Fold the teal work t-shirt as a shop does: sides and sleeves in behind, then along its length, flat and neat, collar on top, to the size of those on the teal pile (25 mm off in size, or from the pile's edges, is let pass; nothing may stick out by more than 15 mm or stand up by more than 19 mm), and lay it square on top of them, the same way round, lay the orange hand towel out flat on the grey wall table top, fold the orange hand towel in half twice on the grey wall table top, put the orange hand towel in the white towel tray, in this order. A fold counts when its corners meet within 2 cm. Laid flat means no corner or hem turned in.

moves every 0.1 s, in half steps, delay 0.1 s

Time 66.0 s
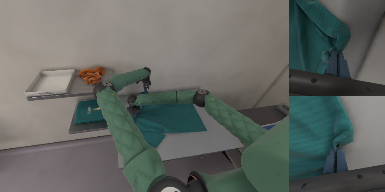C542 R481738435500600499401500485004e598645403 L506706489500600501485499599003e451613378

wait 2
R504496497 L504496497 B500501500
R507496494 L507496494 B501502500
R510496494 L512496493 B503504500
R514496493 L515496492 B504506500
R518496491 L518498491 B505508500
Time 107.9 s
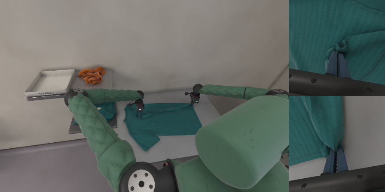C542 R622739479499600505495495600004e705635392 L493739442502598479488521597003e411624376

hold
hold
hold
R499496497
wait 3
L498498490500500500514
L499498484500500500529
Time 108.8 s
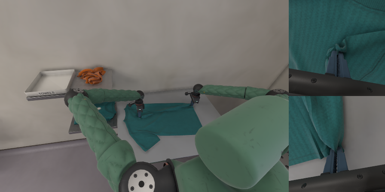C542 R622739479499600505495495600004e705635392 L493739441502598479488521597009e410624375

L500498482
L501498483500500500517
L500498480
L500498482500500500513
L501494485
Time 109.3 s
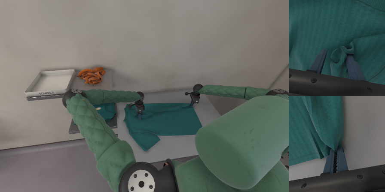C542 R622739479499600505495495600004e705635392 L494738437502598479488521597060e409624374

L502488487
L500474491
Re487508509 L500462496e503486504
L499468497
hold
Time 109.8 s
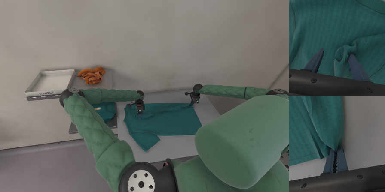C542 R622739479499600505495495600004e705634392 L494732435502598479488521597060e407620372

hold
hold
R499492497498500499500 L498494499
R499484497 L499488497
R499476497496500498500 L499482497
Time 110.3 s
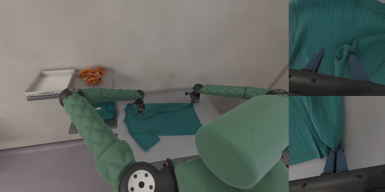C542 R622738479499600504495496600004e705634392 L494732436502598479488521597060e407620372

R500472496494500499500 L499476497
R499468493494500499500 L499470497
R501464489 L499466497
R500464480498500499500 L499466497e506490505
R500470471 L499468497503500499500e508486506
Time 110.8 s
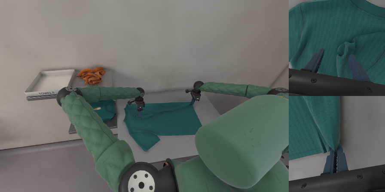C542 R622730477500600501495499600004e706631391 L494724435502598479488521597060e406617371

R502482463 L503470499507500499500e502492501
R503490461 L504476500511500501500e500496500
R501494461 L508480502516500503500e505494504
R501496461 L511482501519500502500e502490501
R504498464 L513484500522500501500
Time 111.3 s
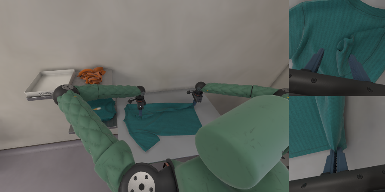C542 R622728468500600500495500600004e711629387 L496719436501599490488510599060e404612368

R502500468 L516484499522500501500
R498506481 L520478496
R499518493 L521476492506500501500
R499522511 L519484492
R498520523e470514526 L512494494
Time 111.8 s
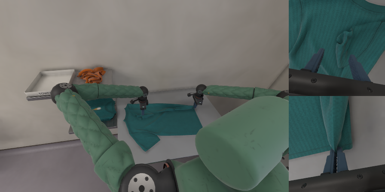C542 R623731465500600500495500600004e712631386 L501714435500600501488499599060e404609368

R495518529e467512528 L507498494
R495518529504500500500e467516527 L505498494
R498518523506500501500e475518519 L505498494
R498514519508500502500 L505498494
R499512511506500501500 L504498495
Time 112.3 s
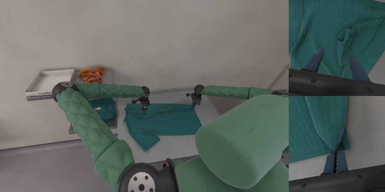C542 R622737472499600503495497600004e708633390 L503715434500600500488500599060e405609369

R498508508504500500500 L504496497
hold
hold
hold
R501506498503500499500
R501512498
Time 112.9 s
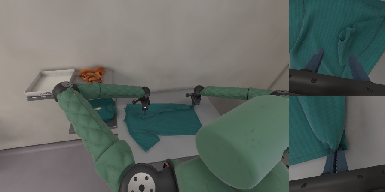C542 R622738473499600505495495600004e708634390 L503714434500600500488500599060e406609369

R499512497 L499498497
R498510499
hold
hold
hold
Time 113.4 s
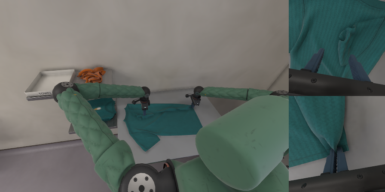C542 R622740473500600506495494600004e707635390 L503714434500600500488500599060e406609370

R500506500500502500510
R500506504500502500516
R501506507
R500506509503500499524
R498506508
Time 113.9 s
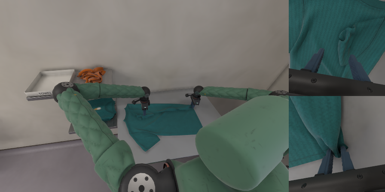C542 R622740475499600506496494600030e707635391 L503715434500600500488500599060e406609370

R499506506501500498510
R500506509
R500506509500500500510
R499506511
R499506511503500499510
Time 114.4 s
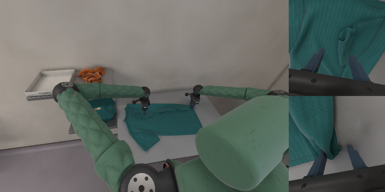C542 R622740478499600505496495600051e705636392 L503714434500600500488500599060e406609370

R499506511
R500506509503500499510
R499506511
R500506509503500499510
R501506512
